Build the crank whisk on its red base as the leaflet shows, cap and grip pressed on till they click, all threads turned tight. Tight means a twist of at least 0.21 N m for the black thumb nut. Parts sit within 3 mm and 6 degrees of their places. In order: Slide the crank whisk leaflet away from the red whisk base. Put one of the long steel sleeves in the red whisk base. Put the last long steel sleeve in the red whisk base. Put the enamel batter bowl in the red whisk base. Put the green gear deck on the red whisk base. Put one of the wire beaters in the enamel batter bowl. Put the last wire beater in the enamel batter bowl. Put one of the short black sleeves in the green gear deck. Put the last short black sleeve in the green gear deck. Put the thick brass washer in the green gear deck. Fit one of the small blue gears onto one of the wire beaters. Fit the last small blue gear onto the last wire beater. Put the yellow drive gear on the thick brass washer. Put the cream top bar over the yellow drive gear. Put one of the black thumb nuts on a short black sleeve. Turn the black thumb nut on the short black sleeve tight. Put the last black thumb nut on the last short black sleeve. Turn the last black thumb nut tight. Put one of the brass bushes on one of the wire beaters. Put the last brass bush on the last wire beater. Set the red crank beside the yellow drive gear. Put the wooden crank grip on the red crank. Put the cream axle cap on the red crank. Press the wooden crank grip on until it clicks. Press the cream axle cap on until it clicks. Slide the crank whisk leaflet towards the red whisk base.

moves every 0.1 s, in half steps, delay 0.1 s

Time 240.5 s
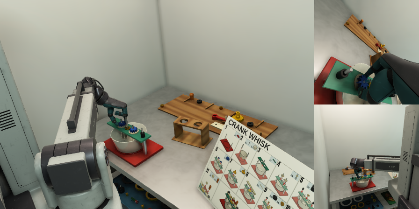C528 R437679555509598482590500544011t515525622i516569623m507533570r492529565l483531556e414628523

Rt500493500i499508500m500501510l500500505
Rt500497500i499503500m500500510r499502509l500500507
Rm499502509l500501510
Rr500501505
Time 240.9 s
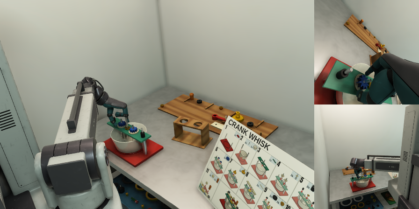C528 R437679555509598482590500544020t515519622i515576623m507533579r492529571l483531562e414628523

Rm499503505r500501503
Rm500501503r500501503
Rl500501502
Rm500500502l500501502
Rl500501502
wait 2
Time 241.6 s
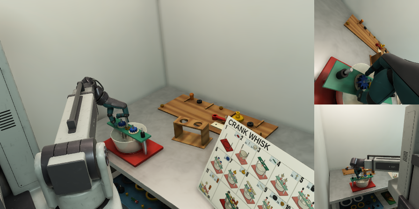C528 R437679555509598482590500544021t515520622i515575623m506536586r492532578l482532570e414628523

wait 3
R501492498
R501474498
R504466498
R504478498
R503492500
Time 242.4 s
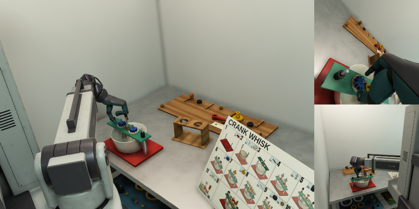C528 R437674555509598482590500544021t515520622i515575623m506536586r492532578l482532570e414624523

hold
hold
hold
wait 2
R503480500t500501500i500494500
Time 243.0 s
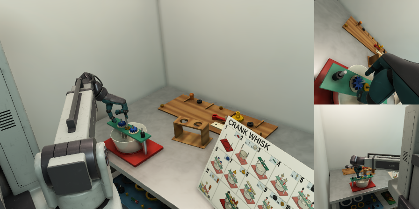C528 R437673555509598482590500544021t515520622i515575623m506536586r492532578l482532570e414623523

R506458499502498501500t500505500
R514442501502496501500
R530442504502494501500t500505500
R561468511502490501500t500502499i500496499
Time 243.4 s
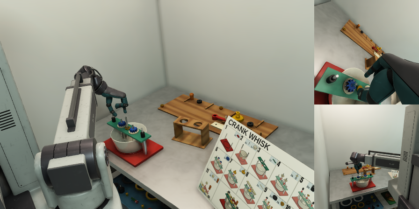C528 R438664555509598483589500545014t515524622i515569623m506536586r492532578l482532570e415617523

R587500517503488503500t500502500i500499500
R603516519503486503500i500501500
R607520520504486501500
R609522519504486501500i500501500
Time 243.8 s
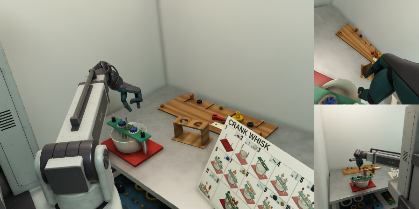C528 R456664559508599485585501553012t515526622i515569623m506536586r492532578l482532570e429615523

R609522519504486501500
R609522519506486502500
R607522520506486502500
R609522522504486501500
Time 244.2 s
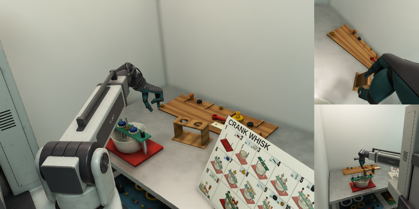C528 R479668564507599489579501562011t515526622i515569623m506536586r492532578l482532570e449618524

R609522522503486503500
R610524520505486504500
R610524520506486502500
R609524522504486501500
